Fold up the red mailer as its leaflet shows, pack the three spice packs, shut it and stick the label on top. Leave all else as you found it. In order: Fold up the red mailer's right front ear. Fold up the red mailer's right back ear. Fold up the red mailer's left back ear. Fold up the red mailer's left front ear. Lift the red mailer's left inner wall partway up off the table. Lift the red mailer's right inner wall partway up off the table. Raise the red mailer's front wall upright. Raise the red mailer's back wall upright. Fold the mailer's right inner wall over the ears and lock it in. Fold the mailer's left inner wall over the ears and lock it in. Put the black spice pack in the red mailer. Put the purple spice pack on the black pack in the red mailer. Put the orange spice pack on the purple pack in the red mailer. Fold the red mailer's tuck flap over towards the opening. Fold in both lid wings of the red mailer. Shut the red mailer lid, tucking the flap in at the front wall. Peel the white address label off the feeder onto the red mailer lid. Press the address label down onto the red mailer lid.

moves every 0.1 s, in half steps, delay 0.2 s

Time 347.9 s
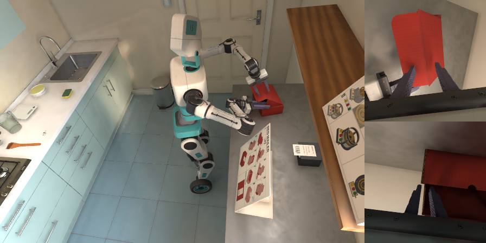C547 R597797534596528508493498600022e545755458 L592781549537593503592463509055e545726618

R486498434497498508500e471472431
R532490445482484520500e468420413
R560476478462464535478
R566468498458456540500
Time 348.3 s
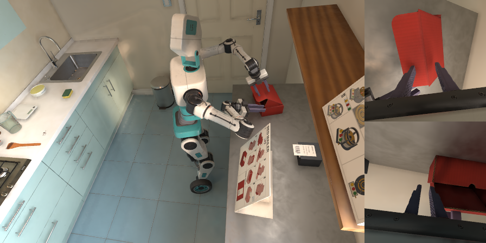C547 R590796524594533510489502599022e542752450 L592782549537593503592463509055e545726618

R558470506462456537500
R553474509467458533500
R552484521473456526500e504418522
R548496539478450518500e516428542
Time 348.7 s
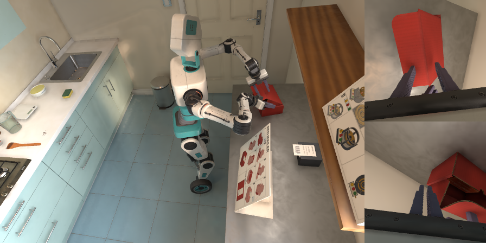C547 R604789523576561523455523586000e536727438 L592781549537593503592463509055e545726618

R548504543481450512500e523448550
R546506545485452509500e527470553
R542510546487454505500e530500547
R542510546490456503500e533536537
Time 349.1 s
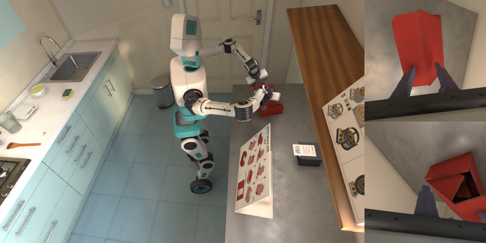C547 R615788531556574536425528559000e539712447 L592781549537593503592463509055e545726618

R540514544489456505500e537568536
R538518544489454505500e538582546
R538526544490454503500e534572564
R538532540492458503500
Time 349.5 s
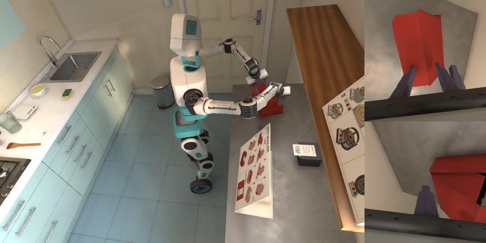C547 R625791542539580546408529528000e546719456 L592781549537593503592463509055e545726618

R525560529494470501500
R509590515496484500500
R494570501498494498500 L500500500
R484528496
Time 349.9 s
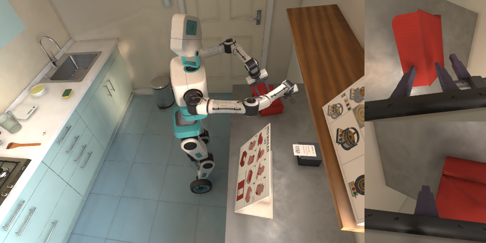C547 R630802550523583550403526500000e553734473 L592781549537593503592463509055e545726618

R486506495 L506510501
L512520501
R498504500 L520522502
L524520502
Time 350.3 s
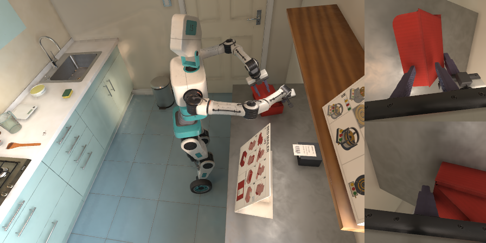C547 R628808550523583551404527499000e553739472 L593783549537593503592463509055e545726618

L528516503
L528516503
L516528502
L500544500502500496500
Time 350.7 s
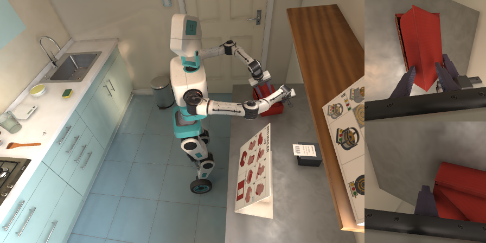C547 R628808550523583550404527499000e553739472 L597786549536593503593463509056e545728617

L484548500501500488500
L470544499502500480515
L454542498500500498500
L444546495498500522500
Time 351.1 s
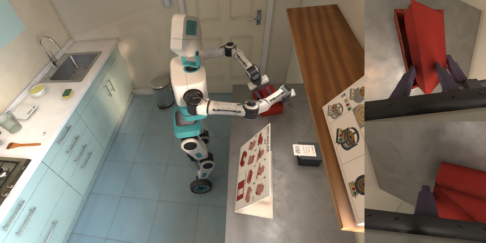C547 R628808550523583550404527499000e553739472 L596794549542591503590458508057e545732618

L460546498498500522500
R502494498 L478542498e500514496
R509456495e500474498 L492528499
R513414493e502452498 L496506500
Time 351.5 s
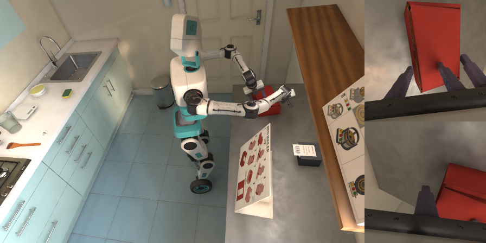C547 R628809550523583550404527499000e553739472 L587804548535594503593465508071e545737619

R495404508490508499500e500428504 L496466500
R469420525480520500500 L494424499
R456424534476526502500 L475398506
R456426534478526502500 L459400508
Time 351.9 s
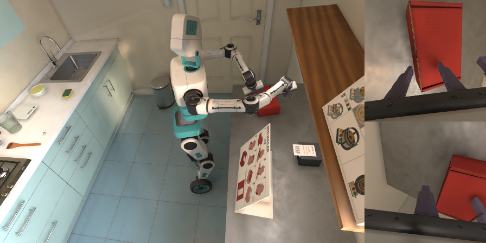C547 R627792551525586545404527502000e553729472 L586800548534594503594466508070e545736619

R472454521486516501500 L469438505
R491486505 L490480503
hold
hold
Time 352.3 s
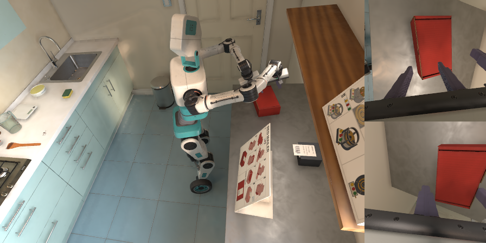C547 R620779556531591529405529513000e552713478 L579783549534594502594466508070e545727621

R498500502500500500500
B500500492
B500500477
R502500496 L500500496 B500500461
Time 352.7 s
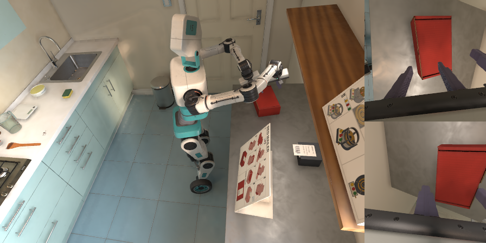C547 R620780556531591529405528513000e552713479 L580783549534594502594466508070e545727621

B500500448
R498500496 B500500439
R498500498 L500500498 B500500435
B500500436
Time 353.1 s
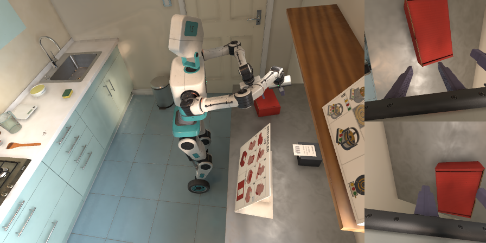C547 R620780534534591524408528525000e543713469 L579783533534594498594466496070e552727611

B500500442
L500500502 B500500453
B500500467
R502500504 B500500483
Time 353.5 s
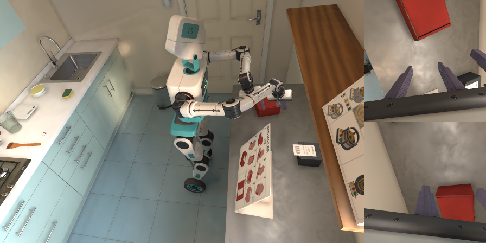C547 R614780504539591518414528542000e526713454 L574783510533594492591466478070e563727592

L502500502
R502500504 L502500504
hold
hold
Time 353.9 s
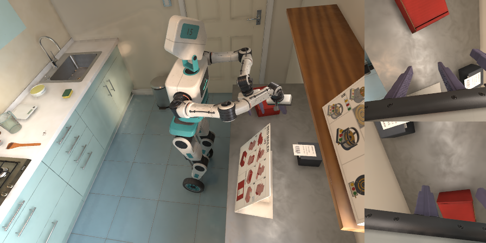C547 R612780498539591516416528546000e520713450 L572783506533594490590466474070e565727585

R499500510502500500500 L505502494496502496460
R502494562508498499500 L534512465474518473460
R505488617514498497500 L560520438451534451460
R505488631514498497500e525498555 L563516432445538444500e509548569
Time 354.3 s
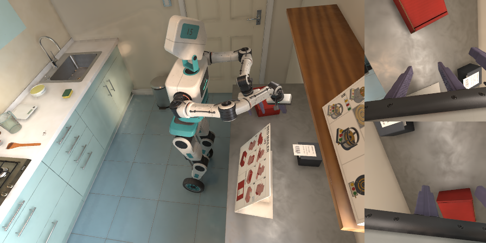C547 R612779500539590517416528547000e521713451 L574784504537592486588461473070e565727586

R504488621514498497500e521496554 L555512433447536449460e504554561
R504488607514500497500e519502552 L547510434450534453481e497570554
R502490599514500497500e517506548 L542508440456532456500
R505490597512498497500e515506548 L540508444458530456500e478614536
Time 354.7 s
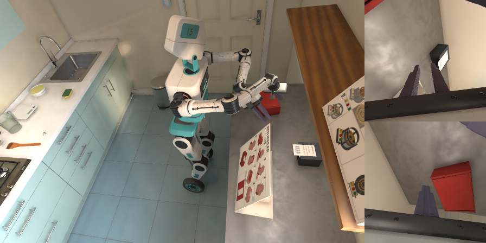C547 R613777528540587528416524548000e526713462 L587788490558558443557421477030e567737599

R503490593512498497500e513508550 L545512434465526464500e465626509
R503490589512498497500e511506549 L559518415476518476500
R502494564508498499500e506508537 L561520408487510485500
R499498528 L550518420
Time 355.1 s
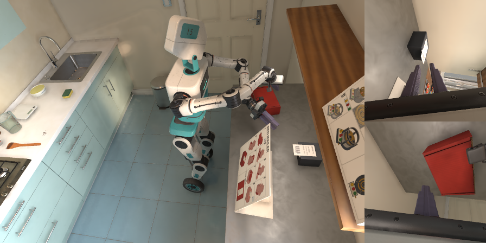C547 R613774549541584536416520550000e529714473 L598790475555523420528404492026e563759605

R500498504502500498500 L533512447498500500500
L514504477
R500500498500500500500
hold
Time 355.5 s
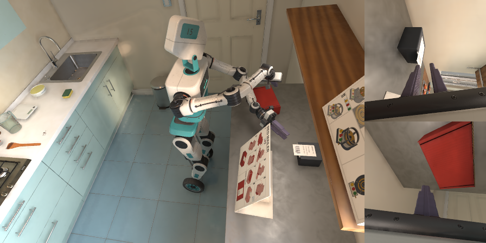C547 R613774555542582539415520550000e530715478 L607793461554517417524403495026e559767590

hold
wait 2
L500498498
hold
hold
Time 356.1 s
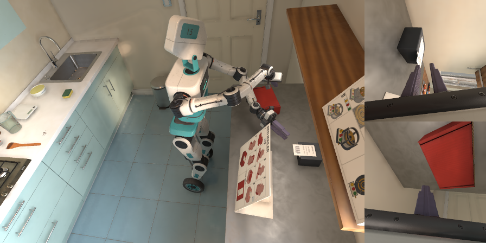C547 R613774555542582539415520550000e530715478 L607793461554517418524403495026e558767589

hold
L519522472
L534542445500498500500
L532542445500498500500
R500498498 L526526458
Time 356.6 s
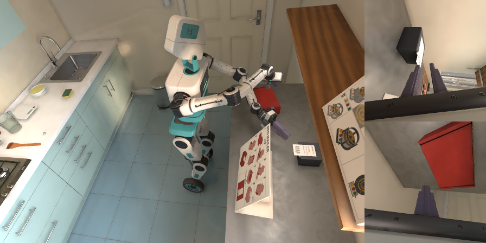C547 R613774555542582539415520550000e530715478 L609794458554517418524403496026e557768585

L519514474
L510508485
hold
hold
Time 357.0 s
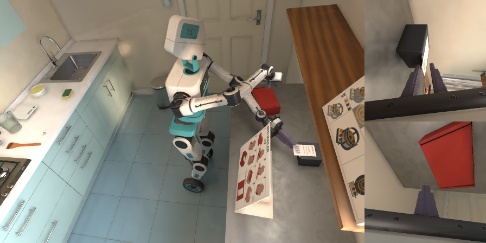C547 R613774555542582539415520550000e530715478 L615801448554517418524403496026e549772571

L500500500500500500474
hold
hold
hold
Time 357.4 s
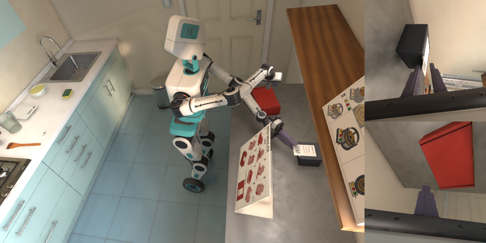C547 R613774555542582539415520550000e530715478 L615801448555517418524403496026e548772569

hold
hold
L500502500
L502484500
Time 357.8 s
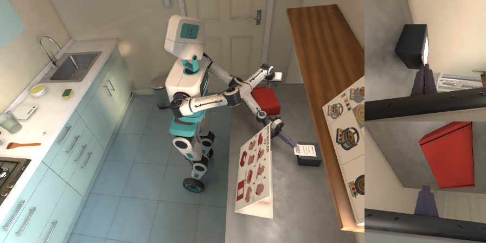C547 R613774555542582539415520550000e530715478 L616801447555517418523403496000e548772569

L504460498
L502432498
L496422502
L496452502
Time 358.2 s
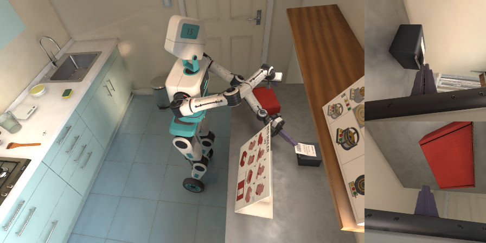C547 R613774555542582539415519550000e530715478 L616795447555517418524403496000e551769570

L500486500
hold
hold
hold
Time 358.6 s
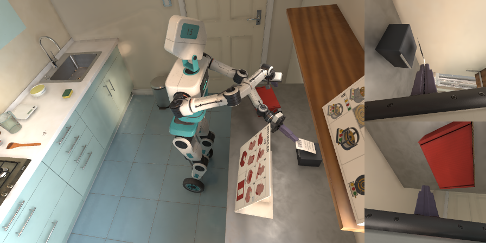C547 R613774555542582539415519550000e530715478 L615786447555517418524403496000e557760573

hold
L484488539499488492500e512508539
L466476581495478485500e521520574
R500500502 L456476600495476487500
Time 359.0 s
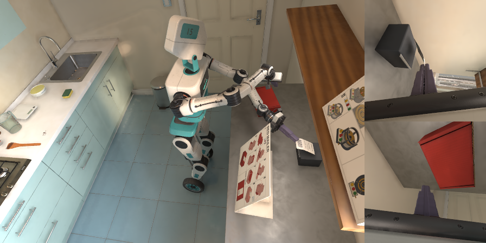C547 R613774555542582539415519550000e530715478 L615786448556516419523403496000e557760573

L456484602497476490500
L456490602497480492500
L454496604497484494500
L457500606499488494500e496516582
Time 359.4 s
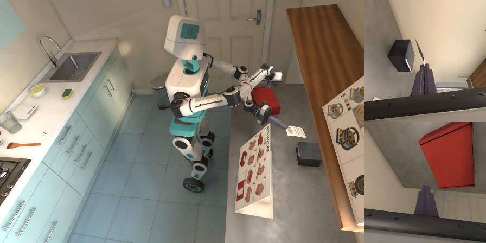C547 R613774555542582539415519550000e530715478 L605781470571509430514401502000e560765590

L461504607499494494500e493508590
L465504607497500494500e486506603
L469504608495506491500e477502614
L475500608493512489500e468490625
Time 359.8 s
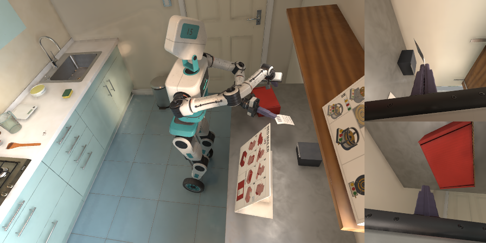C547 R613774555542582539415519550000e530715478 L596781494575505434510401504000e558769609

L479500609493516489500e459476629
L481500611493516491500e450464626
L483500609495514493500
L485502609498510500500
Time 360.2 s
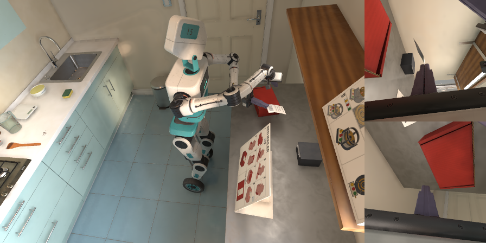C547 R613774555542582539415519550000e530716478 L591781518569496428503400508000e551766636

R500502500 L487506611501506506500
R500512500 L485512613505498515500
R500528500 L483516611510488523500
R500536498 L483518595512484525500
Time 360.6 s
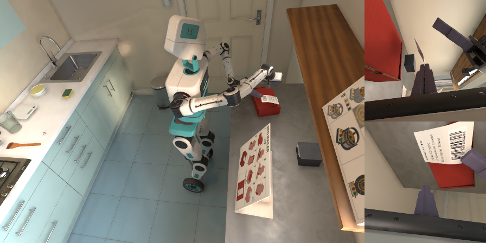C547 R613774555542582539415519550000e530715478 L587782543565498424506401508000e536755660

R500536498 L485520575512486523500
R498528500 L502534544509490515500
R498522500500502500500 L523546516
L524548502
